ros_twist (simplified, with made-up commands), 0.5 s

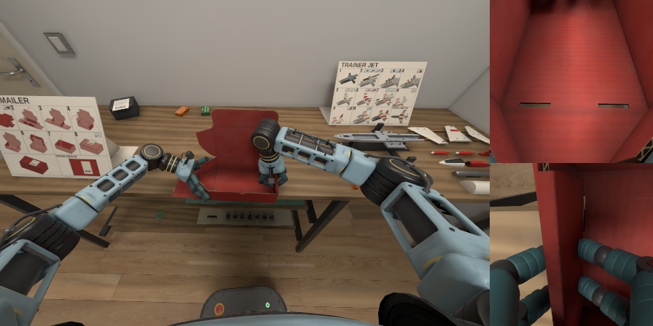R 471 -140 849, -3 -24 -97, 14 96 -24, 2, tips 18 -7 129, 19 11 126, -19 12 126, -19 -7 129. L 503 90 842, -11 -86 -50, -99 12 1, 112, tips 18 90 117, 19 -79 123, -19 -78 123, -19 79 123. Base. Head -4 48. Camera 125 -7 1342, 67 -4 -74, -7 -100 0

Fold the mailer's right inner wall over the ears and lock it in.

right_twist: {linear: {x: 0.001, y: -0.002, z: 0.005}, angular: {x: 0.13, y: -0.02, z: 0.01}}
right_gripper: {position: 0.005}
right_thumb: {thumb_x: 0.000, thumb_y: -0.060, thumb_z: 0.037}
right_index: {index_x: 0.000, index_y: 0.064, index_z: 0.039}
right_middle: {middle_x: 0.000, middle_y: 0.066, middle_z: 0.041}
right_ring: {ring_x: 0.000, ring_y: -0.078, ring_z: 0.066}
left_twist: {linear: {x: 0.001, y: 0.001, z: -0.001}, angular: {x: 0.00, y: 0.00, z: 0.00}}
left_gripper: {position: 0.112}
left_thumb: {thumb_x: 0.000, thumb_y: 0.000, thumb_z: 0.000}
left_index: {index_x: 0.000, index_y: 0.000, index_z: 0.000}
left_middle: {middle_x: 0.000, middle_y: 0.000, middle_z: 0.000}
left_ring: {ring_x: 0.000, ring_y: 0.000, ring_z: 0.000}
cmd_vel: {linear: {x: 0.000, y: 0.000}, angular: {z: 0.000}}
head: {pan: 0.00, tilt: 0.00}
